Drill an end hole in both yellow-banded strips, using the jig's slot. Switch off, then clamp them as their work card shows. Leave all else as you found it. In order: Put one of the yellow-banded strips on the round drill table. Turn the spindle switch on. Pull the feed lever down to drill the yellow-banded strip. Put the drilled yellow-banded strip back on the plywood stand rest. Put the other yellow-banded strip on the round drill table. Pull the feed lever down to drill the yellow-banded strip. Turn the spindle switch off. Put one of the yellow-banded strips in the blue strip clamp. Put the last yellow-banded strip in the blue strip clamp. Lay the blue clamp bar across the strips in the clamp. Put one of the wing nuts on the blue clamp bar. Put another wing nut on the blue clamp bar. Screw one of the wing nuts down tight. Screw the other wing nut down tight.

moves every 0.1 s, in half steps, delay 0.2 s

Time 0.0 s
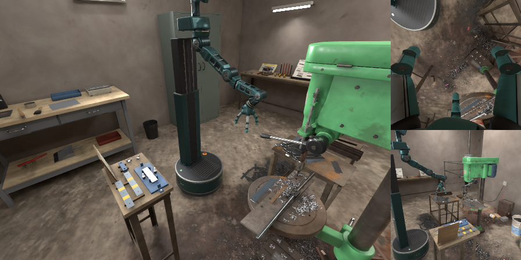C529 R585647530500600500573500432148t500416653i573542653m427542653e557564564

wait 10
R499502496498506499500t500506500i495497500m505497500
R496506491496512499500t500512500i490494500m510494500
R496510484492520498500t500511500i490494500m510494500
R494514478489528495500t500509500i491495500m509495500
R489516470485538494500t500506500i491495500m509495500
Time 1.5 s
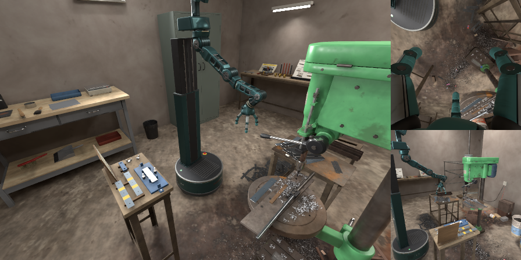C529 R584648529500600498569498428134t500425653i565538653m435538653e556564563

R487518465485548496500t500505500i491495500m509495500
R482516460483560495500t500505500i491495500m509495500
R478512457483568495500t500507500i491495500m509495500
R472506459486574496500t500508500i491495500m509495500
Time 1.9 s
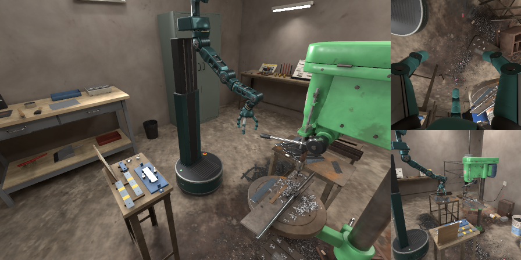C529 R582651521501599485538486409110t500434653i554531653m446531653e551568563

R467498460489578495500t500508500i490494500m510494500
R462492463491580495500t500508500i490494500m510494500
R457488466492580498500t500508499i490494495m510494495
R457482468492580498500t500508500i490494490m510494490
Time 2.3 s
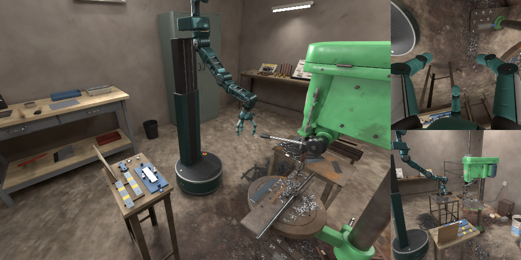C529 R576652513494597478489478403090t500442653i544525653m456525653e543573562

R456478470495580497500t500508500i490494486m510494486
R454474471495580495500t500511495i496498493m504498493
R451472473495580495500t500512490i496498493m504498493
R449468474496580493500t500511488
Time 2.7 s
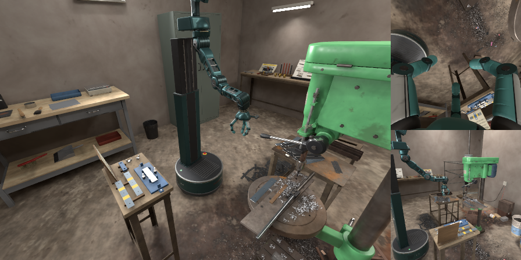C529 R566648506484597481436475427062t500452653i531518641m469518641e535578563

R448466476496580491500t500510490i498499498m502499498
R448466478496580491500t500510498i492495496m508495496
R449466480496580491500t500497503i499500499m501500499
R451466483495576488500t500498499
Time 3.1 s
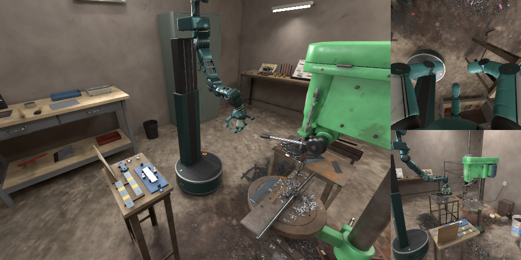C529 R554640500481598490404479484046t500468639i527516637m473516637e527582566

R452466485495572486500t500499496
R456470486495564486500
R461474490497554489500t500502497
R471480492496542491500
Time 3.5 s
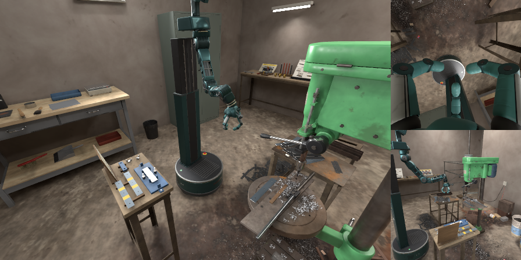C529 R544633497487599496407489536047t500468638i527516636m473516636e521586569

R477484494498534493500t500500499
R485490496499524496500
R491492495499514498500
R496498499499506498500
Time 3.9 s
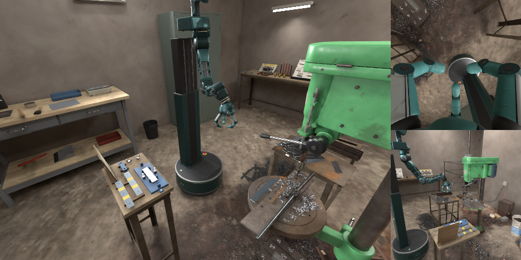C529 R539629495492600497420495559046t500468636i527516636m473516636e518587570

hold
R500500500
hold
hold
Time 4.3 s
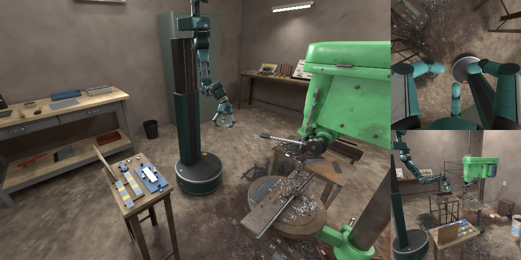C529 R538629495493600497421497561047t500468636i527516636m473516636e518588571

B503500496
B507500489
B513500480
R501502498 B518500472
R501502496 B523499464
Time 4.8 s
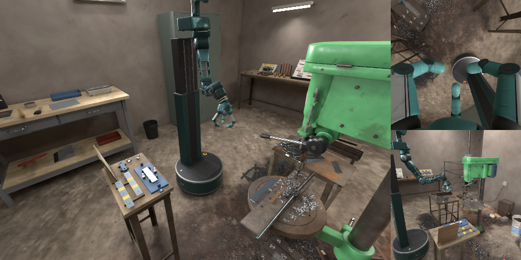C529 R536628492493600497423497564047t500468636i527516636m473516636e518588568

B527499457
R499500498 B532499451
B536498445
B540498438
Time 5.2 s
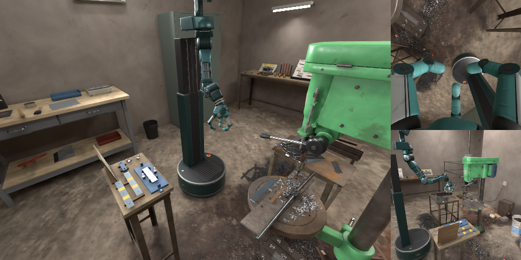C529 R527629480493600498431497572047t500468636i527516636m473516636e518588558

B544497434
R499502498 B547497429
B549496425
B551496422
